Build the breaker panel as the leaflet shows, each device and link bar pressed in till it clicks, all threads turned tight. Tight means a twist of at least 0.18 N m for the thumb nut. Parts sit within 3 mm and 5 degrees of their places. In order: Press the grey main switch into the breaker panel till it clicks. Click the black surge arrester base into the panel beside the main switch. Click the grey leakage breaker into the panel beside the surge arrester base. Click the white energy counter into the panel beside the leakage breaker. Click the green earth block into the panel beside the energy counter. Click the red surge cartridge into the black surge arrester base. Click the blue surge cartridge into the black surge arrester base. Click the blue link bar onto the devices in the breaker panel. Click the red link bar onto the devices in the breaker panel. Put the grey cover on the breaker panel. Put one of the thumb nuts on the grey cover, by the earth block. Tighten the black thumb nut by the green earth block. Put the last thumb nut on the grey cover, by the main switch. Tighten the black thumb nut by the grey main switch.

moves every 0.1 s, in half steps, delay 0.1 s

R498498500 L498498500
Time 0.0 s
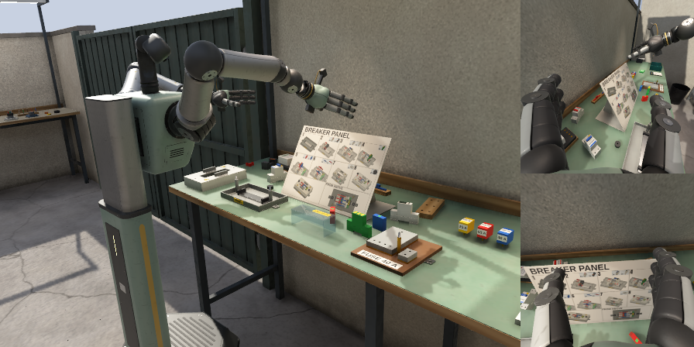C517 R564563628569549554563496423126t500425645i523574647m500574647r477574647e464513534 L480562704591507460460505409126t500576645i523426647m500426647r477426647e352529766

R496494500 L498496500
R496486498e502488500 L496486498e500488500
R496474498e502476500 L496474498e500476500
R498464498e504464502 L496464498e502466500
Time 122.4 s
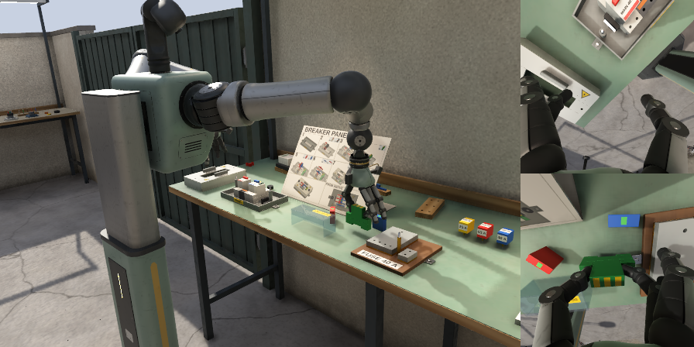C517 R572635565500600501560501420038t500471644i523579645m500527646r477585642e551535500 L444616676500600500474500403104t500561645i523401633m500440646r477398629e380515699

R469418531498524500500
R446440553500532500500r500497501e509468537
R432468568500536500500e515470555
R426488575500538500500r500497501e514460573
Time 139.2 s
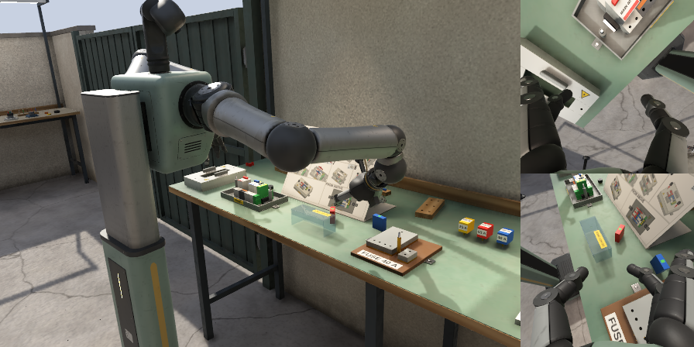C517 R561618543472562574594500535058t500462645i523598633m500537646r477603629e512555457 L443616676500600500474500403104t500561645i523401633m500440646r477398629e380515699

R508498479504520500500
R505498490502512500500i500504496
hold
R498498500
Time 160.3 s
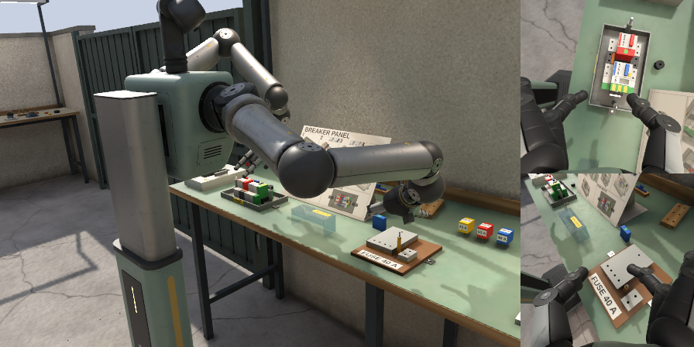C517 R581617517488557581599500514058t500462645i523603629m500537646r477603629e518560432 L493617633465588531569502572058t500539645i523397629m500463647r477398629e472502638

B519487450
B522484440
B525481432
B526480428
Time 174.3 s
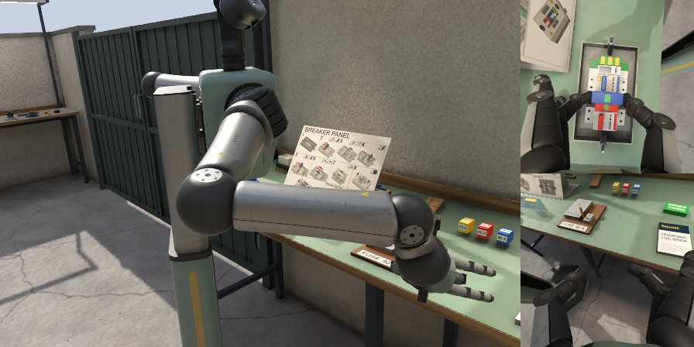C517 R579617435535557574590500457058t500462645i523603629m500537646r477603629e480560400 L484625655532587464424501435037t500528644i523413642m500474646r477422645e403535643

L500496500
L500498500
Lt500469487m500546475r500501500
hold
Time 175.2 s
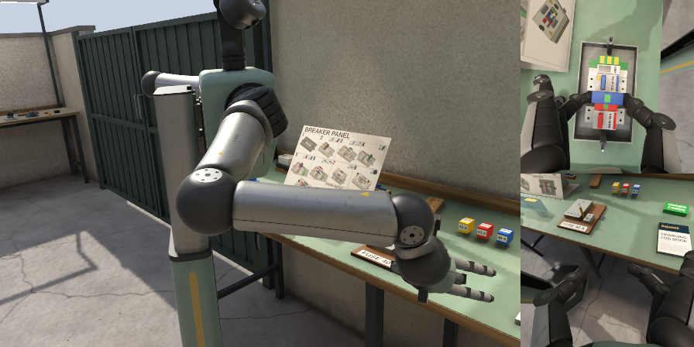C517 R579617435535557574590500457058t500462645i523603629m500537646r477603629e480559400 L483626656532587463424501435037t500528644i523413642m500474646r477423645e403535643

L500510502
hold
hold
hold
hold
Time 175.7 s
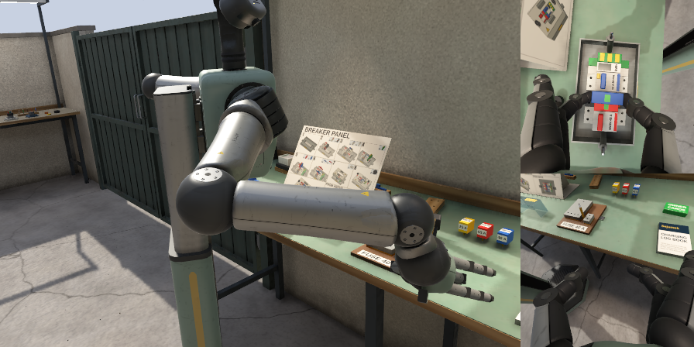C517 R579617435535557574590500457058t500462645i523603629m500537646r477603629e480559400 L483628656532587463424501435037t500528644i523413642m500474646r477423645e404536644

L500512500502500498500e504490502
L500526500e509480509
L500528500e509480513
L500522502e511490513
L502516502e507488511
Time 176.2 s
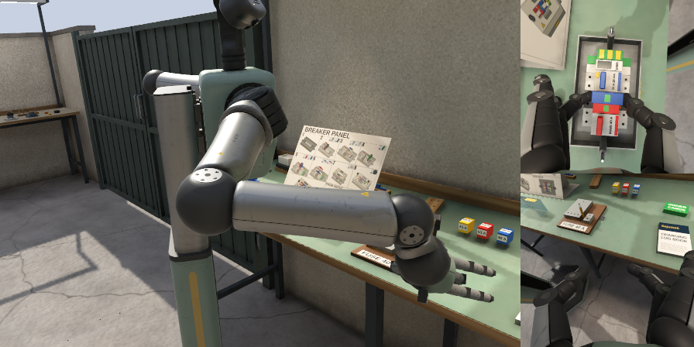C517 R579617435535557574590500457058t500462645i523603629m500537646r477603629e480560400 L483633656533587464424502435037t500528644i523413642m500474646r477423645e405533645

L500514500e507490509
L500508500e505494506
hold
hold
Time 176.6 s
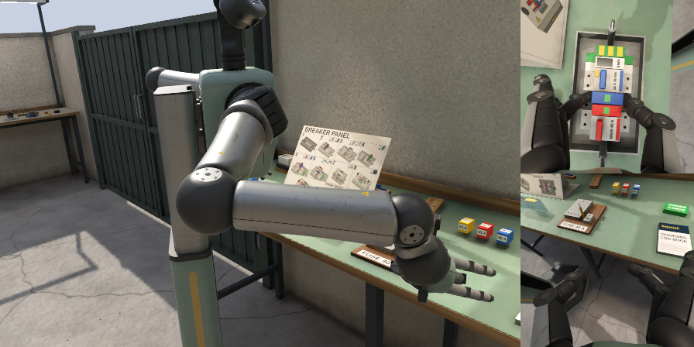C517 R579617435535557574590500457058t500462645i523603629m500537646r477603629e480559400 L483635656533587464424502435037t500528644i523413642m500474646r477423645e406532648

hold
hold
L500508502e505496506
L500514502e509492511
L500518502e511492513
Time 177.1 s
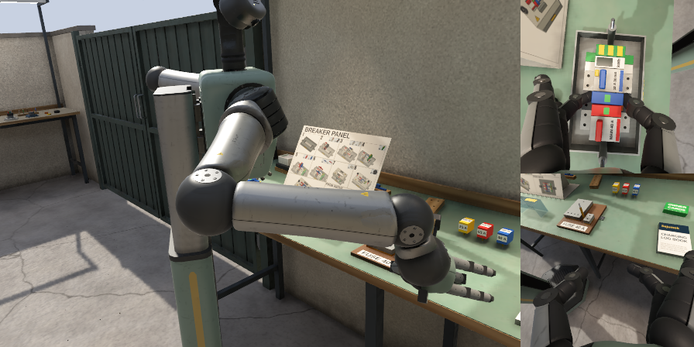C517 R578617435535557574590500457058t500462645i523603629m500537646r477603629e480560400 L483636656533587464424502435037t500528644i523413642m500474646r477423645e407531648

L500518502e511494513
L500522502e509504511
L502526502e507510511
L502520502
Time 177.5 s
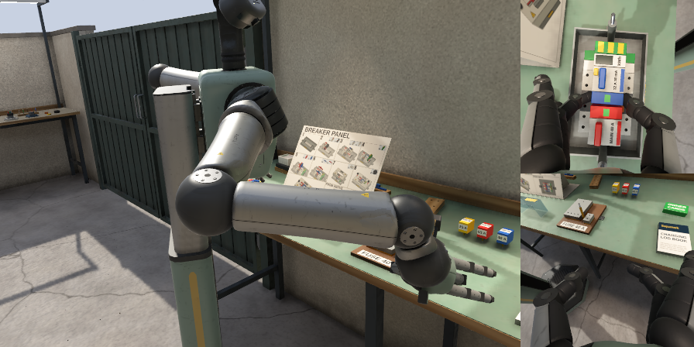C517 R578617435535557574590500457058t500462645i523603629m500537646r477603629e480559400 L483638656533587464424502435037t500528643i523413642m500474646r477423645e409529650

Lt500467486m500548473
hold
Lt500466486m500549472
L500516502
L500510502
L500504502
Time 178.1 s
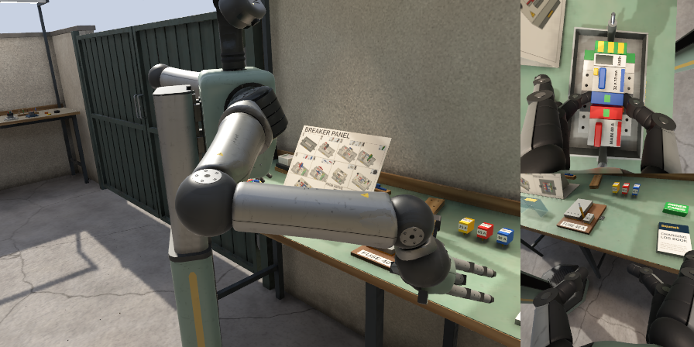C517 R578617435535557574590500457058t500462645i523603629m500537646r477603629e480559400 L483638656533587464424502435037t500528643i523413642m500474646r477423645e409529650

L500500500
L500496500
hold
hold
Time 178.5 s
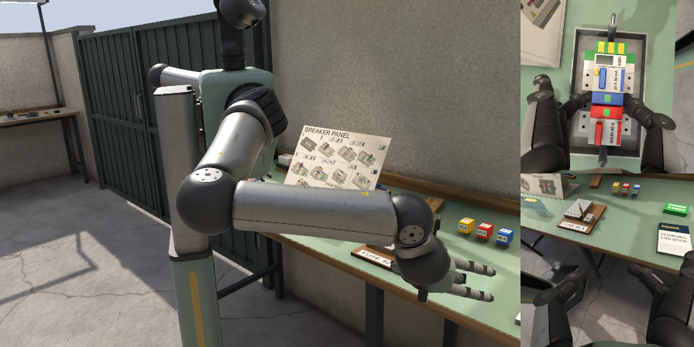C517 R579617436535557574590500457058t500462645i523603629m500537646r477603629e480560400 L483638656533587464424502435037t500528644i523413642m500474646r477423645e409529650

Lt500467486m500548473
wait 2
L500498500t500483495i500499499m500527491
L500500500500502500500t500499500i500499500m500501500
Lt500501500m500500501
L500500500500498500500i500499499m500500499
Lt500501500m500500499
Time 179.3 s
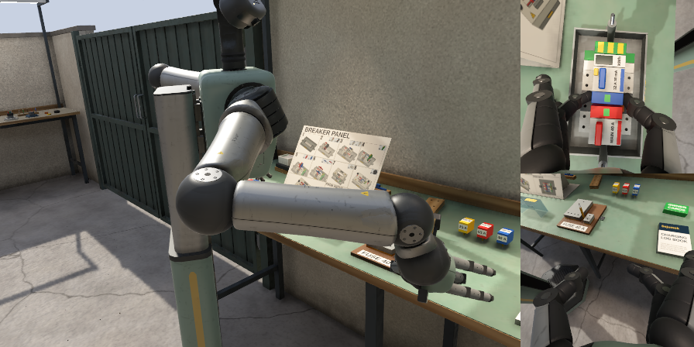C517 R579617435535557574590500457058t500462645i523603629m500537646r477603629e480559400 L483638656533587464423502436041t500530644i523414642m500472647r477423645e409529650

L500498500r500498499
Lt500505500i500497499m500496500r500497499
Lt500509500i500491494m500491500r500486493
Lt500510500i500489492r500483491
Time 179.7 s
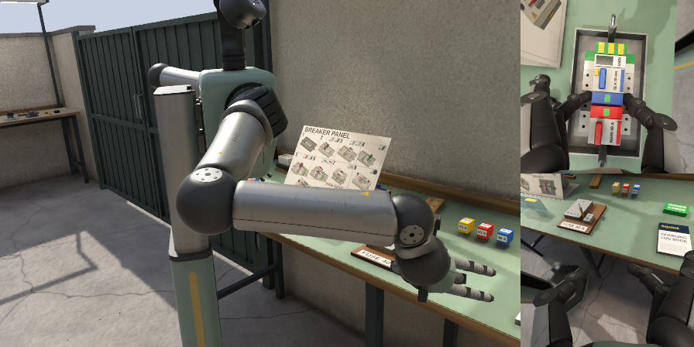C517 R579617435535557574590500457058t500462645i523603629m500537646r477603629e480559400 L483638656533587464424502435043t500531644i523414641m500471646r477422645e408529650

Lt500505501i500490493m500495501r500484490
L500498502r500488491
L500480502i500496496r500495496
L500458500i500495495
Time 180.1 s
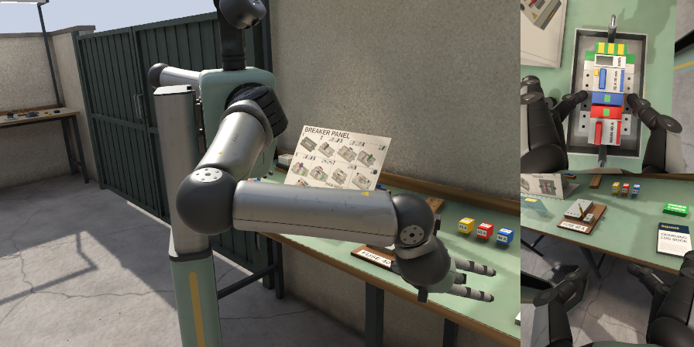C517 R579617435535557574590500457058t500462645i523603629m500537646r477603629e480559400 L483638656533587464424502435059t500539645i523404635m500463647r477404635e408529650

L500442500r500496497
L500436500i500496497r500496496
L500448498r500496496e494480478
L500466500
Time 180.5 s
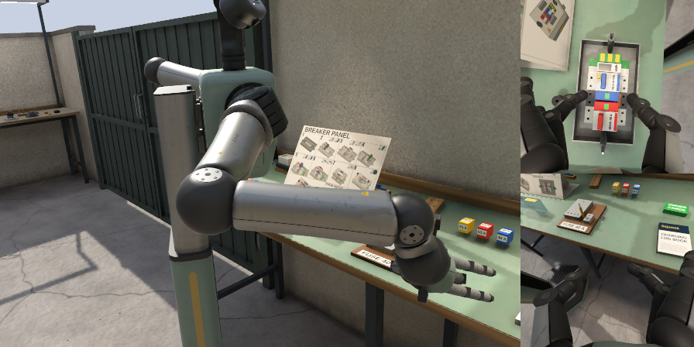C517 R579617435535557574590500457058t500462645i523603629m500537646r477603629e480559400 L483628656533587464424502435058t500539645i523399630m500463647r477401633e407522645

L500484502r500498498
hold
hold
Lr500495496
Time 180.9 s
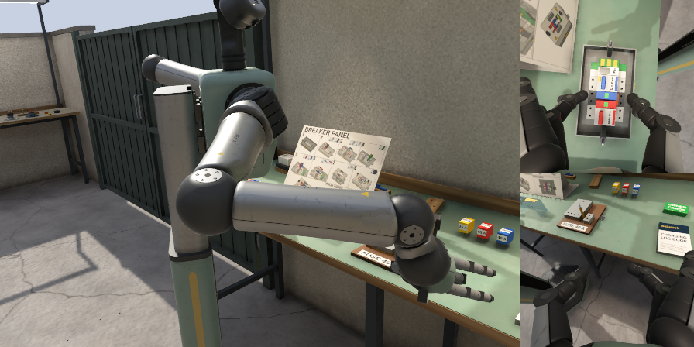C517 R579617435535557574590500457058t500462645i523603629m500537646r477603629e480560400 L483621655533587464424502435058t500539645i523397629m500463647r477402633e406521643

hold
B499503503
Lr500496497 B498510511
B497521523
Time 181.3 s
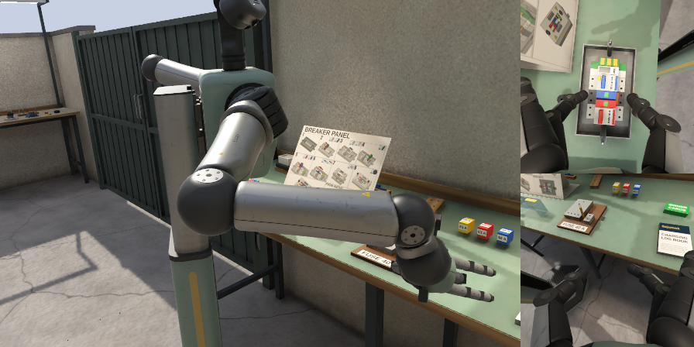C517 R579617436535557574590500457058t500462645i523603629m500537646r477603629e480559400 L483622656533587464424502435058t500539645i523397629m500463647r477399631e406521643

B495533536
B493543546
B491551555
B490557562
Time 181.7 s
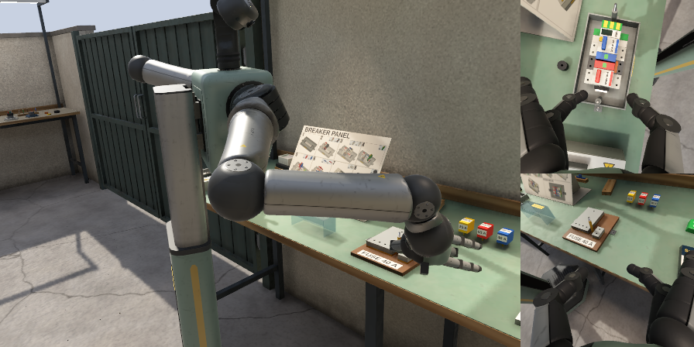C517 R585617465526557578595500468058t500462645i523603629m500537646r477603629e490560414 L463622672537587469433502426058t500539645i523397629m500463647r477397629e391521649

B488562568
B487563570
B487565572
B488562568
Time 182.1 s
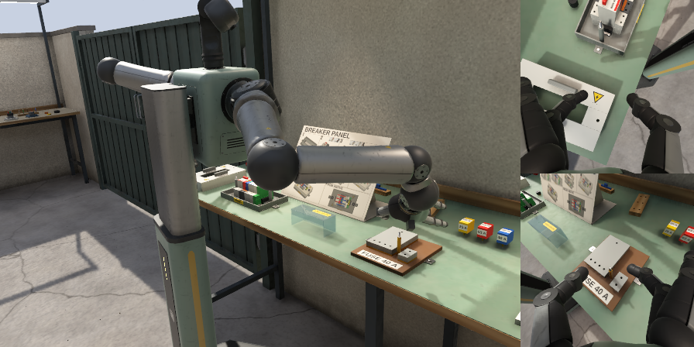C517 R587617515509557582599500489058t500462645i523603629m500537646r477603629e504559446 L425622692543587477449502414058t500539645i523397629m500463647r477397629e360521655

B488560566
B489554561
B491547553
B494538542
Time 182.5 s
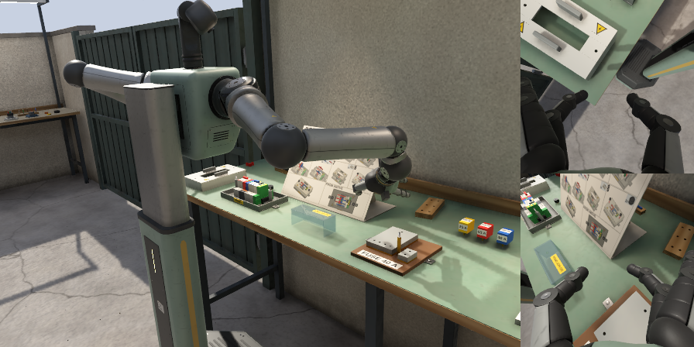C517 R579617562494557582600500508058t500462645i523603629m500537646r477603629e512559478 L386622705547587485467502406058t500539645i523397629m500463647r477397629e329521655

B496528531
B497517519
hold
hold
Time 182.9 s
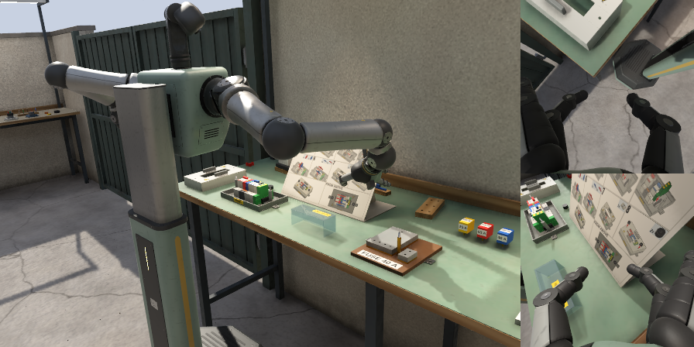C517 R573617581487557581599500516058t500462645i523603629m500537646r477603629e513559495 L369622707548587489475502403058t500539645i523397629m500463647r477397629e314521652

hold
hold
hold
hold
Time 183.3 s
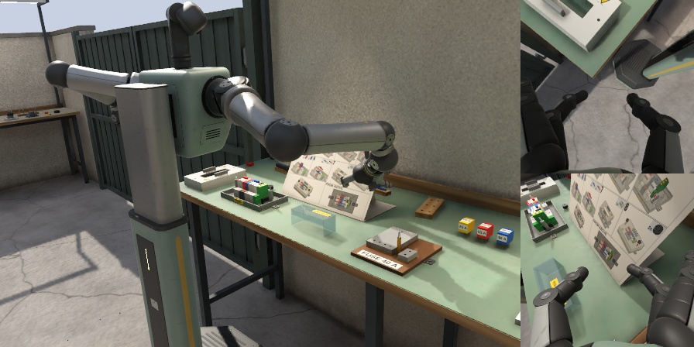C517 R574617579487557581599500516058t500462645i523603629m500537646r477603629e513559495 L370621706547587490475502403058t500539645i523397629m500463647r477397629e314521652

hold
hold
hold
R514486499497498490500t500497500m500502500
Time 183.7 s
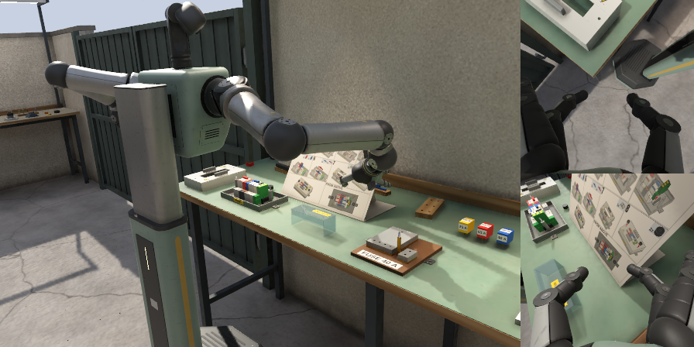C517 R573617580487557581599500516058t500462645i523603629m500537646r477603629e513559495 L370622707548587489475502403058t500539645i523397629m500463647r477397629e314521653

R526470500496494480500t500496500
R536458501494490472500
R544450500491490467500
R548448500491490465500
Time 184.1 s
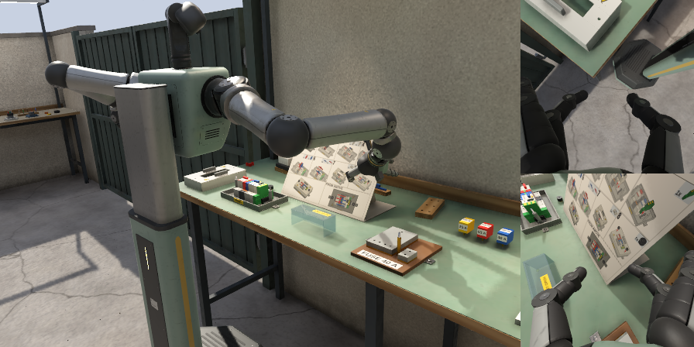C517 R580610580493562578597485521062t500459645i523603629m500539646r477602629e515557495 L370622707548587489475502403058t500539645i523397629m500463647r477397629e314521653

R550446500493488464500
R548448498493488464500
R548448498491488463500e517490507
R548448498491490465500e519494508
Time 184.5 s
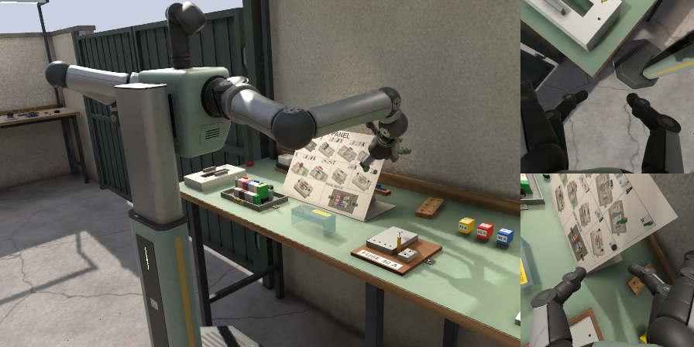C517 R591599579504567574587461530063t500458644i523603629m500539646r477602629e518553496 L370622707548587489475502403058t500539645i523397629m500463647r477397629e314521653

R548448500491490465500
R548446500493488462500
R548448498491488463500
R548448498491490465500
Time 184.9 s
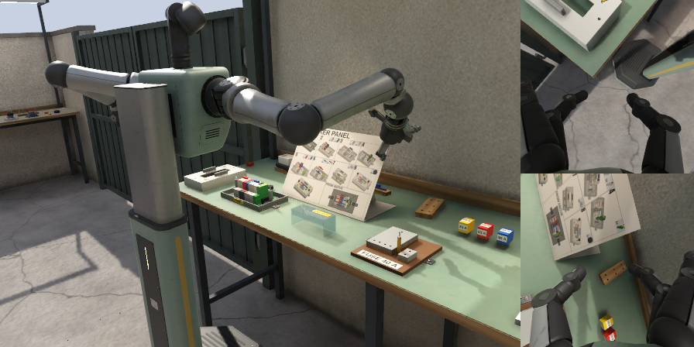C517 R602588578516568571570441540063t500458644i523603629m500539646r477602629e522551498 L370622707548587489475502403058t500539645i523397629m500463647r477397629e314521653

R546448500493490464500
R548446500493490464500
R548448498491490465500
R548448498491488463500
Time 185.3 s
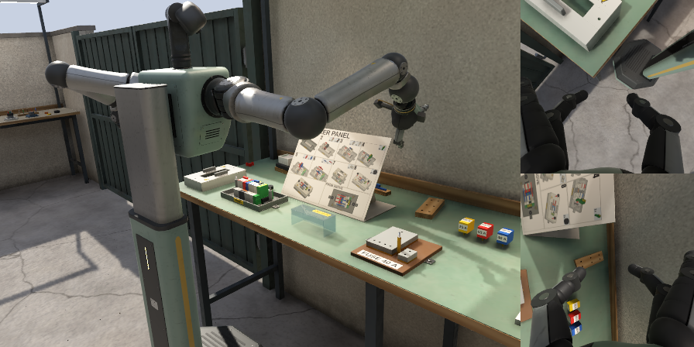C517 R613576578529567569549428549063t500458644i523603629m500539646r477602629e526548500 L370622707548587489475502403058t500539645i523397629m500463647r477397629e314521653

R548448500493488462500e517498511
R548448498493490464500
R546448498491490465500
R546450498491490465500
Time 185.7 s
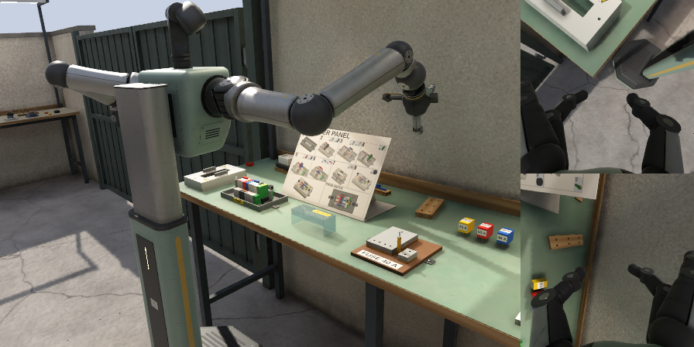C517 R622566578539562568527421556063t500458644i523603629m500539646r477602629e530547502 L370622707548587489475502403058t500539645i523397629m500463647r477397629e314520653

R548448500493488462500
R548448498493488462500
R548448498491490463500
R546450498491490465500
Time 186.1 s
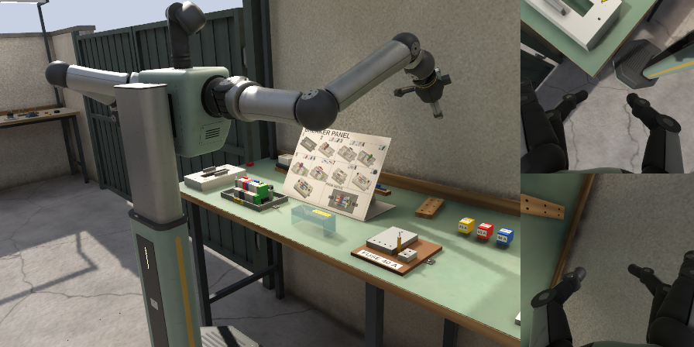C517 R633555577549554568500421562063t500458644i523603629m500539646r477602629e533545504 L370622707548587489475502403058t500539645i523397629m500463647r477397629e314521653

R548450498493490464500
R548450498493490464500
R548448498493490462500
R546448500491488463500
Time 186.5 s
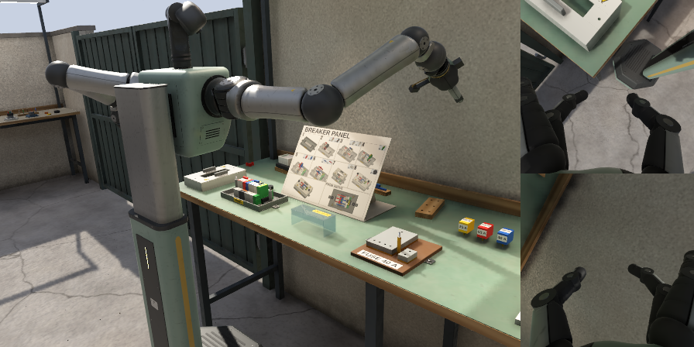C517 R645543577558542570472430566063t500458644i523603629m500539646r477602629e537542507 L370622707548587489475502403058t500539645i523397629m500463647r477397629e314521653

R544454502491488465500
R529474515487484469500
R513496529484480473500
R494518545480478478500
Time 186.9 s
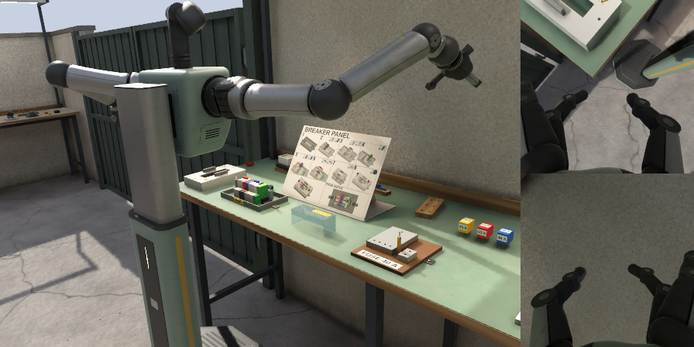C517 R653536578560534573451443566063t500458644i523603629m500539646r477602629e542540512 L370622707548587489475502403058t500539645i523397629m500463647r477397629e314521653

R479534554478476482500
R471542559477474484500
R471542559477474486500
R473542561475474486500
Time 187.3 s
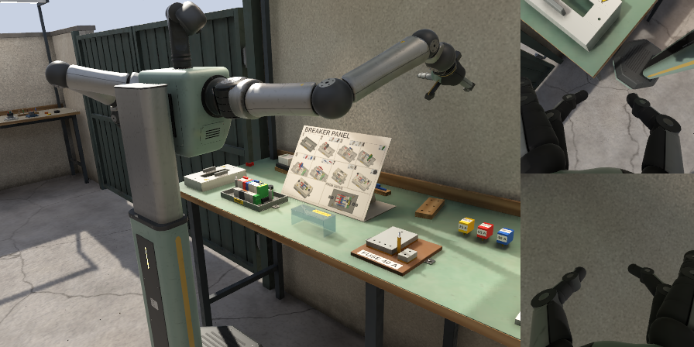C517 R650542589552538577432463563063t500458644i523603629m500539646r477602629e544540514 L370622707548587489475502403058t500539645i523397629m500463647r477397629e314521653

R473542561475474484500
R473544559477474484500
R473542559477474486500
R473542559475474486500
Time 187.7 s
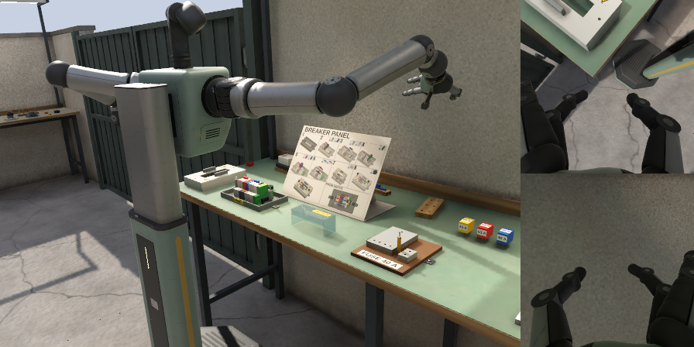C517 R644554603540548578416485552063t500458644i523603629m500539646r477602629e547539518 L370622707548587489475502403058t500539645i523397629m500463647r477397629e314521653

R473542561475474486500
R473542559477474486500
R475538554479476486500
R483522534485486491500
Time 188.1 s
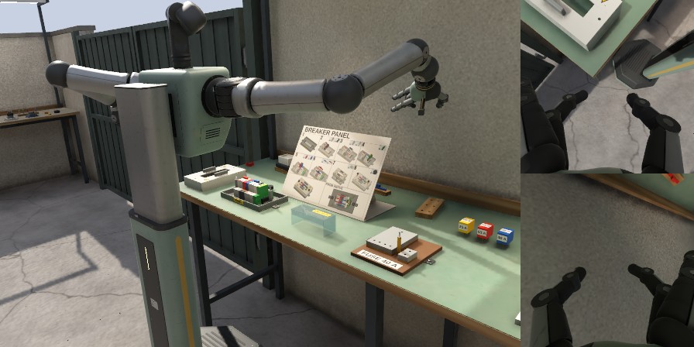C517 R638563616531558575407503536063t500458644i523603629m500539646r477602629e552539524 L370622707547587489475502403058t500539645i523397629m500463647r477397629e314521653

R491506511
hold
hold
hold
